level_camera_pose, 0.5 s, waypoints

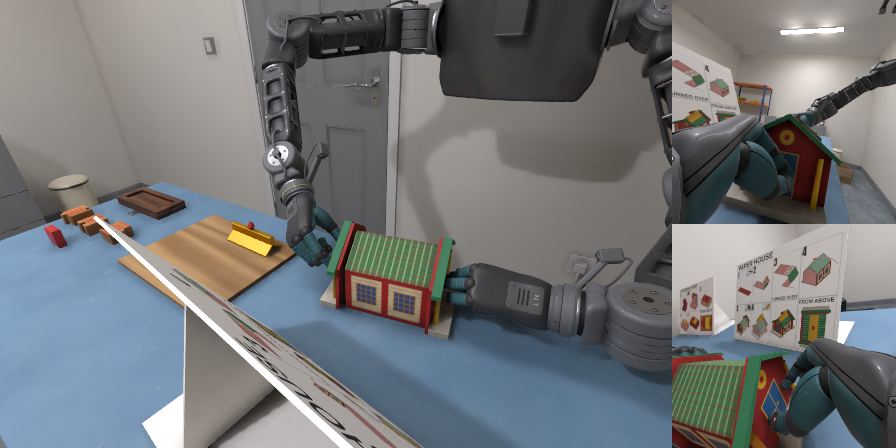R -7 339 489, 68 67 -29, -38 -1 -92, 19, tips 15 23 124, 15 71 126, 7 44 74, -10 40 66. L 164 346 424, -39 53 75, 87 47 13, 0, tips 14 -39 124, 18 -49 125, 6 -44 70, -10 -41 62. Base. Camera 397, -3 48 87, 100 5 0
R498585372568567471462499408019t500500500i500500500m500500500r500500500 L541586356461553575587547513000t500500500i500500500m500500500r500500500 B500500500

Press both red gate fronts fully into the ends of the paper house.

R501585371r500500499 L538586357t500496498i500499499r500499499
